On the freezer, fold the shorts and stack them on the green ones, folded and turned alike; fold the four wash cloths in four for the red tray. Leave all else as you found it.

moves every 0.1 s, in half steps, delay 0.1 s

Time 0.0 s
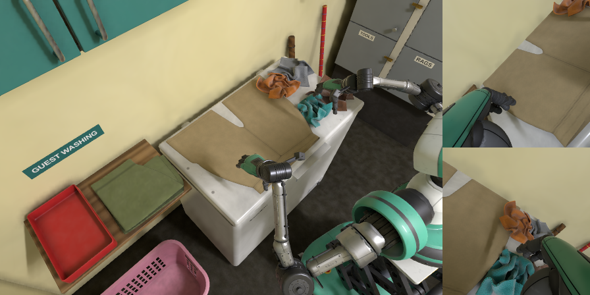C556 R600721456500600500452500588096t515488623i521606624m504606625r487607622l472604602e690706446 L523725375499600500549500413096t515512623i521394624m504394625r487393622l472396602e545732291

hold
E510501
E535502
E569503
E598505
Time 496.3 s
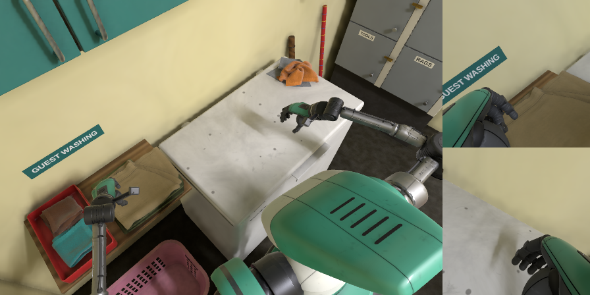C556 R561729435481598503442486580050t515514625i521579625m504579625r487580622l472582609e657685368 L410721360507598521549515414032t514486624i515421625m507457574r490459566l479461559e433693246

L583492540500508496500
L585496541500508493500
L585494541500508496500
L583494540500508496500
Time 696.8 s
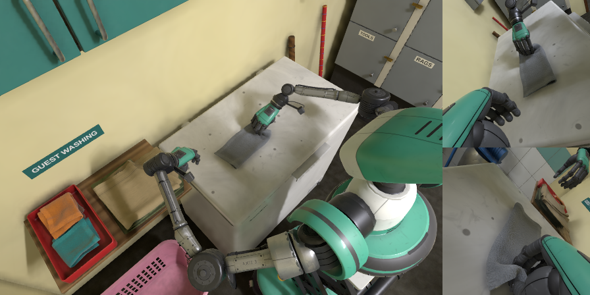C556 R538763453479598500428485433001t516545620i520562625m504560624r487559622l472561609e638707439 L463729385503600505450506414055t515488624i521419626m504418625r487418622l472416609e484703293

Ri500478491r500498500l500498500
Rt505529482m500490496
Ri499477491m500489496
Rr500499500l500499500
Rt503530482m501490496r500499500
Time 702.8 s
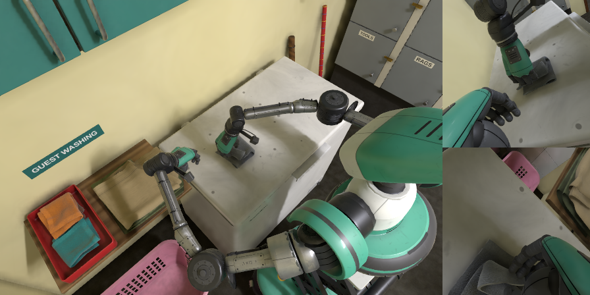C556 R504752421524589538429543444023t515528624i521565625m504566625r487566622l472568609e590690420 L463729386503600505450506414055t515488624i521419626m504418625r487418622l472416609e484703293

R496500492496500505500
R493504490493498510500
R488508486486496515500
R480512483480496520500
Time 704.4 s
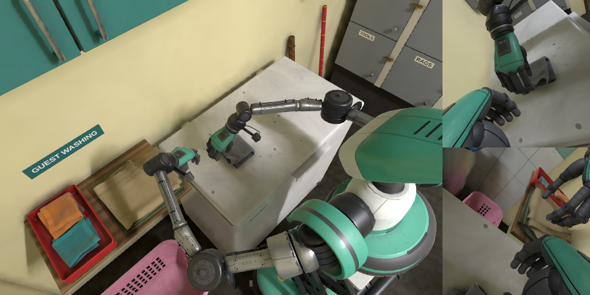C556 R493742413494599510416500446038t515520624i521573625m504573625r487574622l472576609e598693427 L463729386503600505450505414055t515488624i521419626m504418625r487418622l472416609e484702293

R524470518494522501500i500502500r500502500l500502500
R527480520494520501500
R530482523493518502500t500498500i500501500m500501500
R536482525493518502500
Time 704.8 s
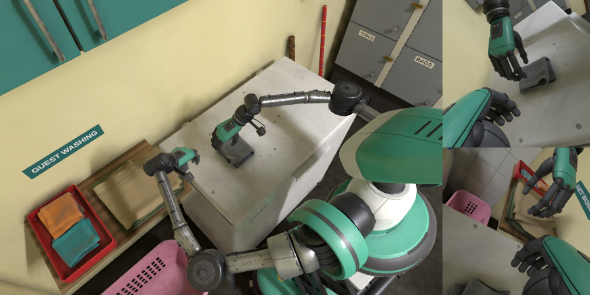C556 R499736417494600506409497459042t514519624i521575625m504575625r487576622l472578609e606691433 L463729386503600505450506414055t515488624i521419626m504418625r487418622l472416609e484702293

R540482527496518502500i500501500m500501500r500501500l500501500
R543484529496518502500
R547484530496518502500t501499500i500501500m500501500r500501500l500501500
R553486532494516501500i500501500e558488523
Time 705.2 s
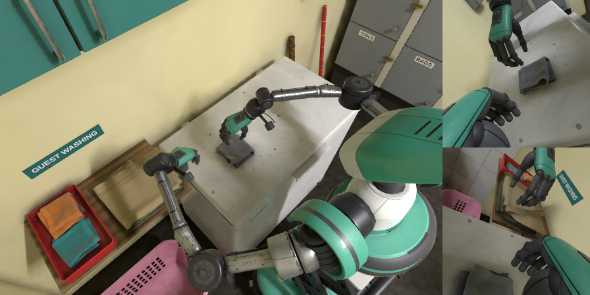C556 R508733423493600503404494472044t515517624i521576625m504576625r487577622l472579609e617690438 L463729386503600505450506414055t515488624i521419626m504418625r487418622l472416609e484702293

R557488535496516499500t500499500i500502500m500502500r500501500l500501500
R561490538497516500500t500499500i500501500m500501500
R565490541496516502500t500499500i500501500m500501500r500501500l500501500
R569490541496514502500t500499500r500501500
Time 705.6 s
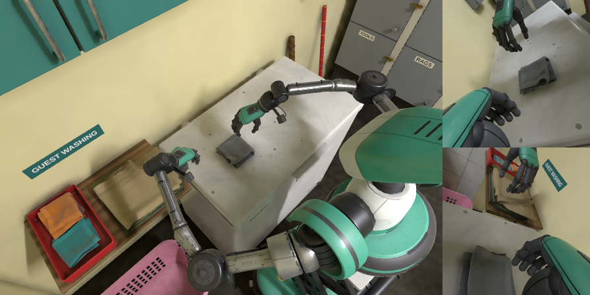C556 R521730431492600501402492484046t515516624i521578625m504578625r487578622l472580609e632689442 L463729386503600505450506414055t515488624i521419626m504418625r487418622l472416609e484702293

R573492542497514500500t500498500i500501500m500501500r500502500l500502500
R577494545498514499500t500499500l500501500e578492503
R580496547498514499500t500499500i500501500m500501500l500501500e581492498
R584496548497514500500t500499500i500501500e583496492
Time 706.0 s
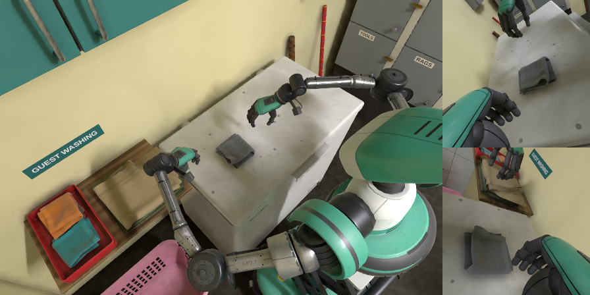C556 R537729440491600501401491495048t515515624i521578625m504579625r487579622l472581609e649688443 L463729386503600505450506414055t515488624i521419626m504418625r487418622l472416609e484702293

R583498546497512500500e580498487
R553498529498506499500
R518500509
hold
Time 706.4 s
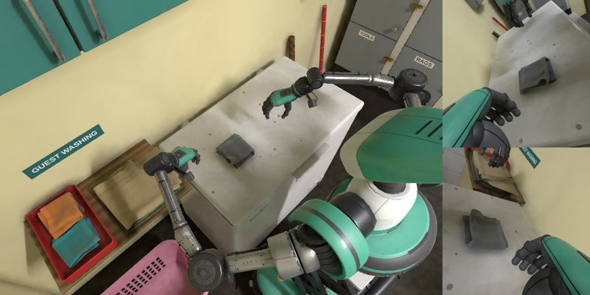C556 R549729447491600500400491501050t515514624i521579625m504579625r487580622l472581609e661688441 L463729386503600505450505414055t515488624i521419626m504418625r487418622l472416609e484702293

hold
hold
hold
R503498500
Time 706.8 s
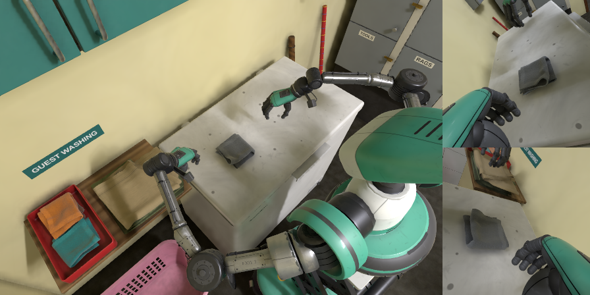C556 R549729447491600500400491501050t515514624i521579625m504579625r487580622l472581609e660688441 L463729386503600505450505414055t515488624i521419626m504418625r487418622l472416609e484702293

hold
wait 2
Li500498500
Lt499506501i498492501m500510497r500506498l500501500
Lt499514501i496484500m501530479r501524488l503518498
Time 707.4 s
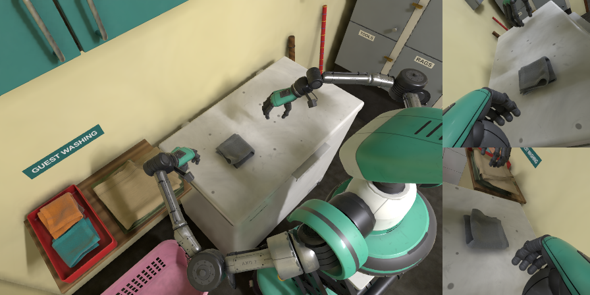C556 R549729447491600500400491500050t515514624i521579625m504579625r487580622l472581609e661687441 L463729386503600505450506414056t515489624i521418626m504419625r487418622l472416609e484702293

Lt500520499i495481498m502536460r502540465l506538485
Lt501517498i496484497m503524456r503533452l506541464
Lm501509475r502516462l503526457
Li499497499m500502491r501503482l501507467
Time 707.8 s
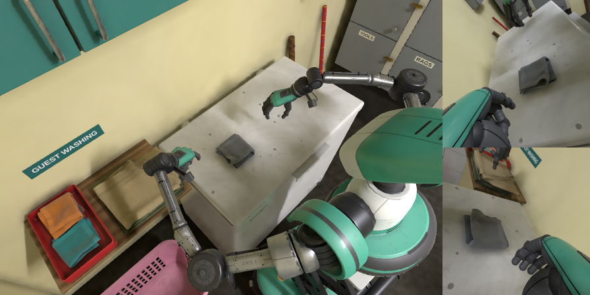C556 R549729447491600500400491500050t515514624i521579625m504579625r487580622l472581609e661687441 L463729386503600505450506414069t515510624i516395624m506456581r490460579l478459584e484702293

Lm500500496r500500496l500500488
Lr500499496l501499495
L505502504500502500500t500498501i500502501
L526512525499508502500m500500499r500500498
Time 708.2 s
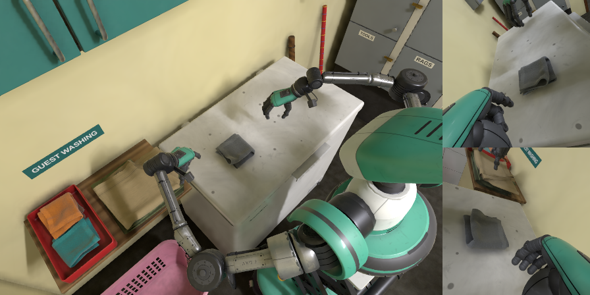C556 R549729447491600500400491500050t515514624i521579625m504579625r487580622l472581609e661687441 L463729386503600505450506414071t515512623i515395624m506456575r490460568l479461561e484702293

L551524545499514502500i500505502r500500499l500500499
L561528555499518502500t500497501i500506502
L558528556500518500500t500488503i500515503m500500498r500500498l500500498
L555528551500516500500t500495500i500503500m500500499r500500499l500500499
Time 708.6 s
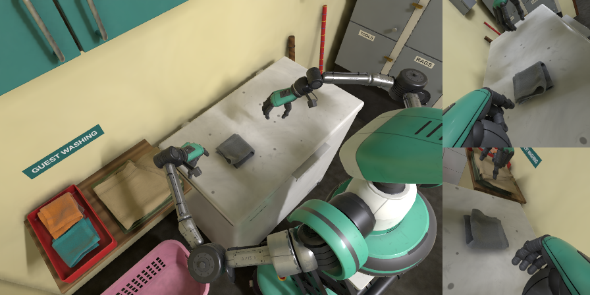C556 R549729447491600500400491500050t515514624i521579625m504579625r487580622l472581609e661687441 L473734395502600503440504420065t515508624i515401626m506456574r490460566l479461560e485707302

L553526547500514500500t500489502i500507501m500500499r500500499l500500499
L548526543499514502500t500505498i500495498m500500501r500500501l500500501
L545526541500512500500t500500499i500500499
L541528538500510500500
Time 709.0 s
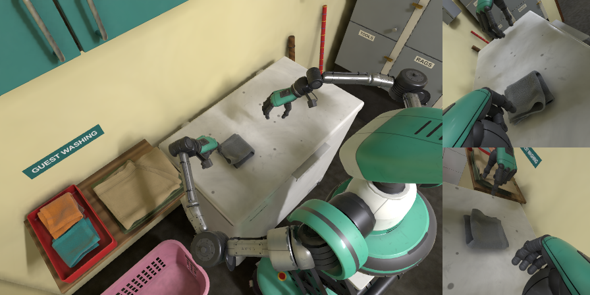C556 R549729446491600500400491500050t515514624i521579625m504579625r487580622l472581609e661687441 L484740405502600502432503427056t515502625i515406626m506456574r490460566l479461559e486710312

L538526533500510500500t500497500i500503500
L531524528502508501500t499496500i499504500
L525526524502506501500t499496500i499504500e506506519
L520526517500504500500i500504500
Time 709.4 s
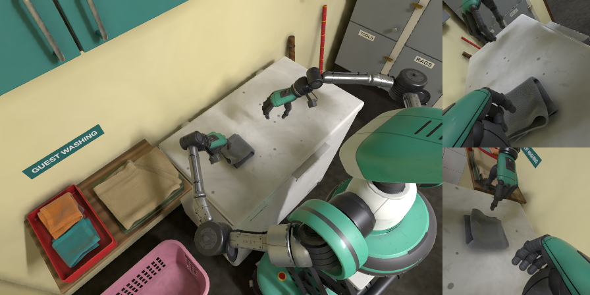C556 R549729447491600500400491500050t515514624i521579625m504579625r487580622l472581609e661688441 L491746412502600502427503431051t515499625i515409626m506456574r490460566l479461560e488713318

L515524514t500497500i500504500
L513524510500502500500t500497500
L510526507t500497500
L508524506t501493500i501508500m500500499r500499499l500500499
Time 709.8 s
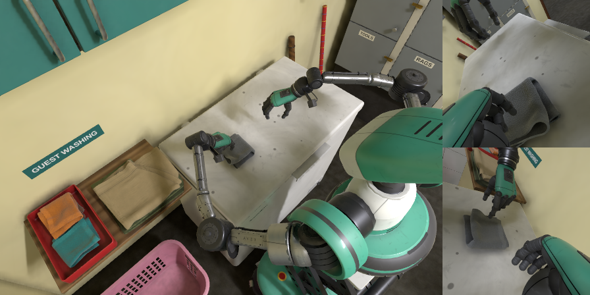C556 R549729447491600500400491500050t515514624i521579625m504579625r487580622l472581609e661688441 L494752415502600502426503433045t515495625i515413626m506456574r490460566l479461560e490715320

L508522506t501481499i502520498m500500497r500500497l500500497
L506522505t500499500i500501500m500500501r500499500l501500500
L504522505t499505500i499491500m500500501r500500501l500500501
L502522504
